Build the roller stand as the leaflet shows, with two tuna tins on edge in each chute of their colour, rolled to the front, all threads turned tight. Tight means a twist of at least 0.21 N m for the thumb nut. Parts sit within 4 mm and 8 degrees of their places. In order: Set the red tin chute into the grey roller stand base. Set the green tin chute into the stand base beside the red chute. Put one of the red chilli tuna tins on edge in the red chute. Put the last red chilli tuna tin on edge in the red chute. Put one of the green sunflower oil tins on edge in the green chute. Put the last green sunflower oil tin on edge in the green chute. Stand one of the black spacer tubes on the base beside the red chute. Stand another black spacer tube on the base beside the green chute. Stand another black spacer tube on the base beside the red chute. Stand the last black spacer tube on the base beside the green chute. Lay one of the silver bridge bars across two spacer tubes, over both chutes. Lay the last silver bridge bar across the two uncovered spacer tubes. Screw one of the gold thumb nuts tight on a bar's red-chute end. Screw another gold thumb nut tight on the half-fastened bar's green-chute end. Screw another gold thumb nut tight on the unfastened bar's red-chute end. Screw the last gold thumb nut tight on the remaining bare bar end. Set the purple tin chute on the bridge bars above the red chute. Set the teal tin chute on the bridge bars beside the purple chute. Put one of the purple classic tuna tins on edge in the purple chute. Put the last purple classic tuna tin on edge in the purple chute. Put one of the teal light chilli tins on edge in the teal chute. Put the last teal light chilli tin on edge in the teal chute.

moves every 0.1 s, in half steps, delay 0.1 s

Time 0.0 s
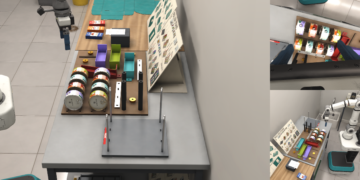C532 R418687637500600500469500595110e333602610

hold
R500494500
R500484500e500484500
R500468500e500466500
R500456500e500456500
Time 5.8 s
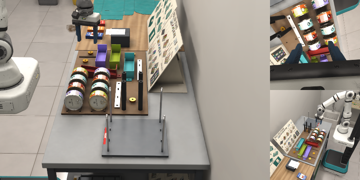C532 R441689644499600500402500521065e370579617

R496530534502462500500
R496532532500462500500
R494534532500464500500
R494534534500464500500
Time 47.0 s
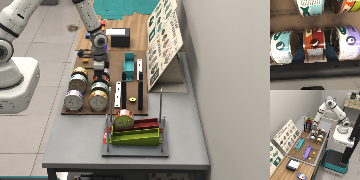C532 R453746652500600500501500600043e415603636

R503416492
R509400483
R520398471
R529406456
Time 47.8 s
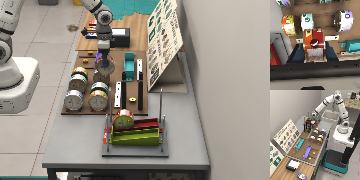C532 R463711637500600501501499600043e398588620

R554460416
R556468414
R558480412
R558492412
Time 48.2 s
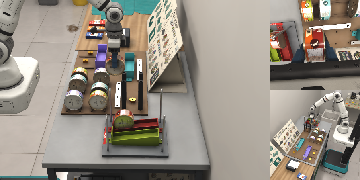C532 R475703618500600500500500600043e402590613

R558506410
R558516410
R556528414
R554538416
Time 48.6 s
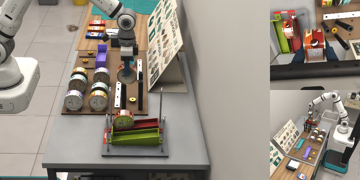C532 R488705599500600500500500600043e413597605

R554542418
R552544420
R545554429
R536564443
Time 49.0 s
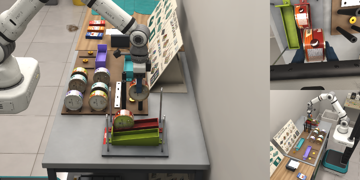C532 R500714581499600500500500600043e425608596

R522572468
R509572489
R500554500
R498532502500502500500
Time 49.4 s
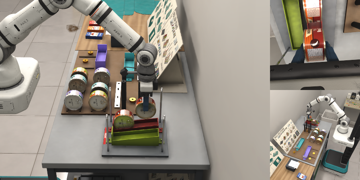C532 R504730575500600500500500600043e432617592

R498516502
R500508502500500500500
hold
hold
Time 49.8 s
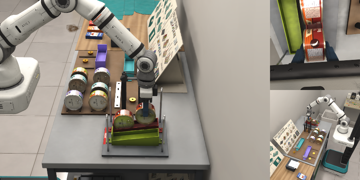C532 R504733575500600500501500600043e433619592

hold
R498498500
hold
R500502500
R500506500
R500510500
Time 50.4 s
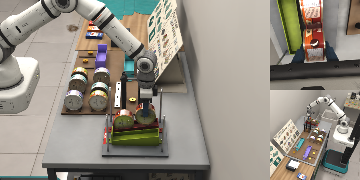C532 R504734575500600500501500600043e433619592

R498510500
R498508500
R500508500
R500510500
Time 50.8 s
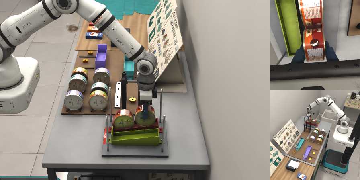C532 R504737575500600500501500600043e434620592

R500510500
R498510500
R498508500
R498508500
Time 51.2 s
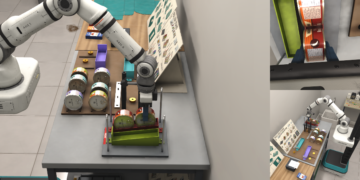C532 R504739575500600500501500600043e435622591

R500508500
R500498500
hold
hold
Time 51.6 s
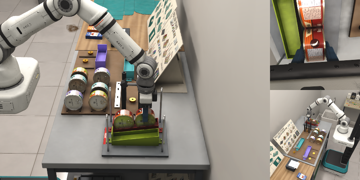C532 R504740575500600500501500600043e435622591

hold
hold
hold
R500500500500500500510
R500500500500500500509
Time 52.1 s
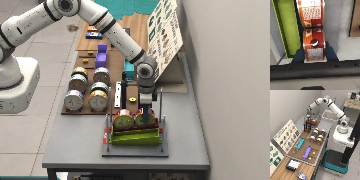C532 R504740575500600500501500600043e435622591

hold
hold
hold
hold
R498476500
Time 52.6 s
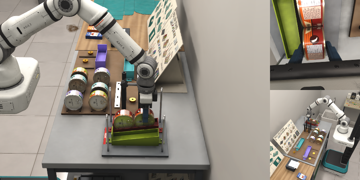C532 R504740575500600500501500600052e435622591

R498448500
R494422504
R485412511
R470414526
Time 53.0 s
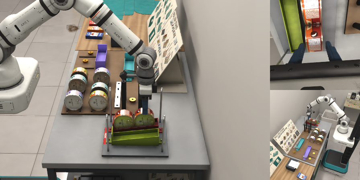C532 R503725576500600500501500600052e429613593

R453422539
R439434550
R434444555500500500505
R430456559
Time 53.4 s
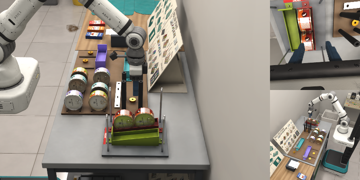C532 R490710586500600500501500600052e415599600

R428468561
R424488563
R424506563
R426528561
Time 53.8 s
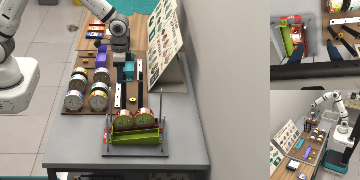C532 R472708602500600500501500600057e402590606

R430544557
R434554555
R438558553
R443564548
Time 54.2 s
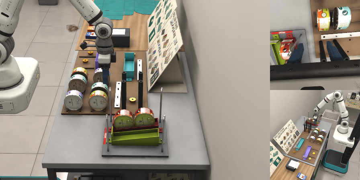C532 R459718612500600500501500600057e400589611

R453566539
R471560522
R489546509
R498524502
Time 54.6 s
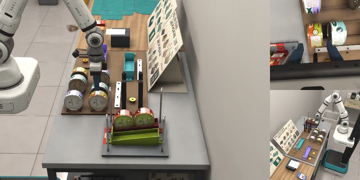C532 R452731617500600500501500600057e406592614

R500506500
hold
hold
R500524500
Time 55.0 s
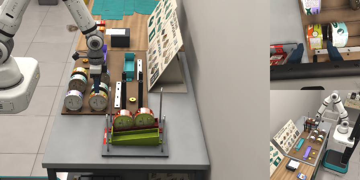C532 R452732617500600500501500600057e407593614

R500550500
R500560500
R500556500
R498540500
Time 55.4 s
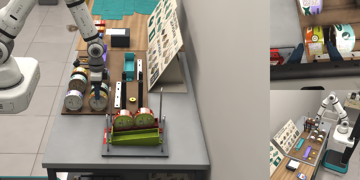C532 R453743617500600500501500600057e417600615

R498524500
hold
R500502500
R500500500500498500479
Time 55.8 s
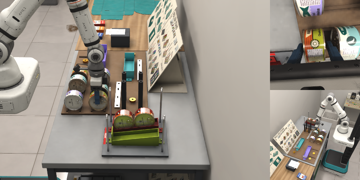C532 R452747617500600500501500600057e419602615

hold
hold
hold
hold
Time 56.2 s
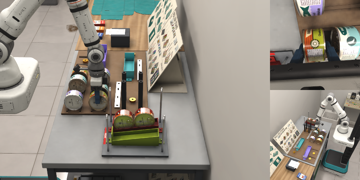C532 R452747617500600500500500600044e419602615

hold
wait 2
R500472500
R500442500
R500412500
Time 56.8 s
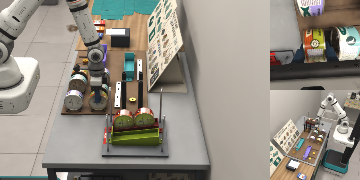C532 R453743617500600500500500600043e414598615

R500394498
R505386492
R509390481
R518398465
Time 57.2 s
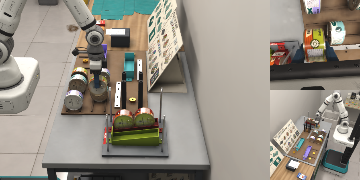C532 R453720616500600500500500600043e396587613

R526406448
R535420431500502500500
R540434419
R546454411
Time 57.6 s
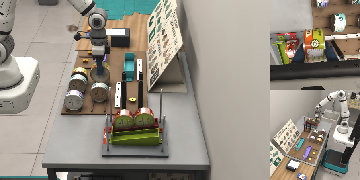C532 R459702604500600501501499600043e388584608

R548472406
R549498404
R547520404
R544542409
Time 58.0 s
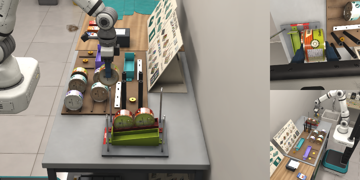C532 R470697584500600501501499600043e397588600

R542558415
R541568421
R537572425
R530580442
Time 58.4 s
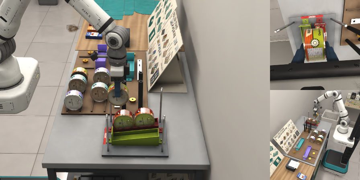C532 R479710565500600501501499600043e411598589

R519586461500500500500
R511588481
R504582496
R500560502
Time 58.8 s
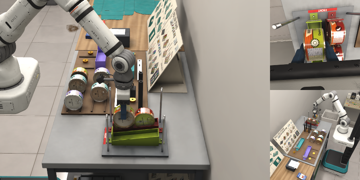C532 R483729558499600501501499600043e421609583

R498536502
R498518500
R498508500
R500502502
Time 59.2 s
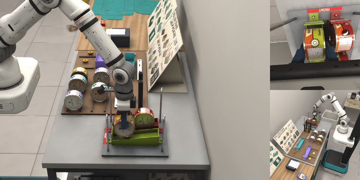C532 R483736558499600501501499600043e423612582

hold
R500498500
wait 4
R500500500
R502502500
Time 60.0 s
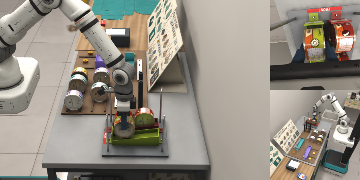C532 R483736558499600501501499600043e424612582

R500506500
R500508500
R500508500
R500508500
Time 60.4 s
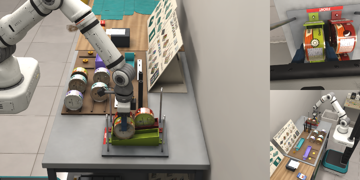C532 R483738558499600501501499600043e425613582

R498508500
R498508500
R498508500
R500508500
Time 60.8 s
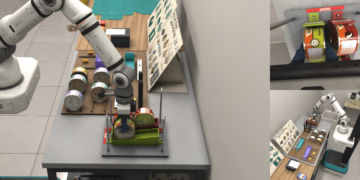C532 R483740558499600501501499600043e425614581

R500508500
R500508500
R500508500
R500498500
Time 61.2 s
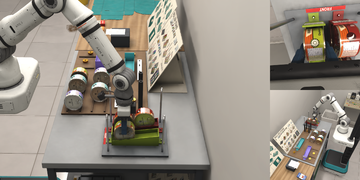C532 R483742558500600500501500600043e426615581

hold
hold
hold
hold
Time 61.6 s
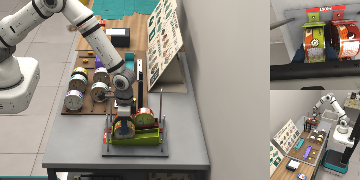C532 R483742558499600501501499600043e426615581

hold
R500500500500500500510
R500500500500500498509
hold
hold
